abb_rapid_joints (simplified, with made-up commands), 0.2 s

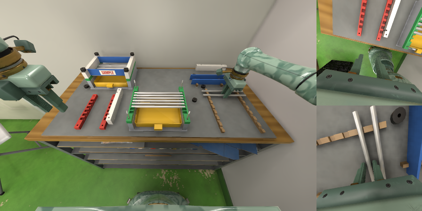R joints 95 44 -90 62 119 -100 -41, 618 -380 34, 1 0 -100, 100 -1 1, 21. L joints 139 71 -105 129 153 -121 99, 374 300 219, 1 0 -100, -1 -100 0, 36. Torso joints 247. Base. Head 0 50. Camera 183 0 456, 64 0 -77, 0 -100 0
T_ROB_R: MoveAbsJ [95.1,44.3,-90.1,61.8,118.7,-100.0,-40.9], v10, fine, tool0;
T_ROB_R: g_MoveTo 20.5;
T_ROB_L: MoveAbsJ [138.8,71.0,-104.9,129.4,153.0,-121.0,99.5], v10, fine, tool0;
T_ROB_L: g_MoveTo 35.8;
Set_torso [246.9];
Set_base [0.0,0.0,0.0];
Set_head [-0.1,50.1];

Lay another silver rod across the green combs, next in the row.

Set_base [0.0,0.1,0.0];
